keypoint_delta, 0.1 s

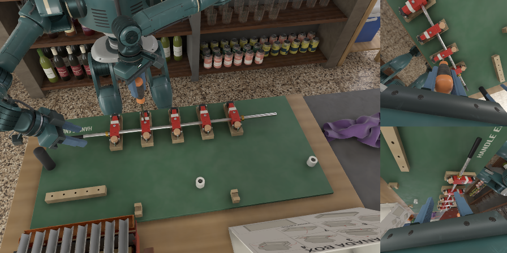R -329 663 483, 53 79 29, -48 1 88, 50. L -162 610 625, 0 100 0, -55 0 -83, 29. Base. Camera 1655, 0 79 62, 100 0 0

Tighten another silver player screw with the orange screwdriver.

R500500500 L500507501514500525485500475
